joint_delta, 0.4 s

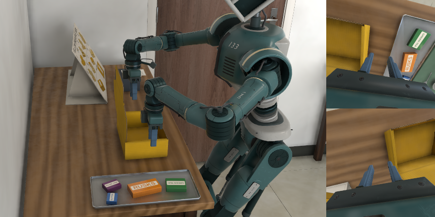R joints 63 42 -62 101 78 -94 49, 462 -166 123, -1 17 -98, -7 98 17, 40. L joints 74 48 -80 111 -101 92 -117, 427 191 117, 1 0 -100, -2 100 0, 40. Torso joints 402. Base. Camera 639 1604 976, -15 -88 -46, -99 15 4

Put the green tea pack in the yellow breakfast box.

R458576549478569548394500 L460689505590504453366500 B500500500
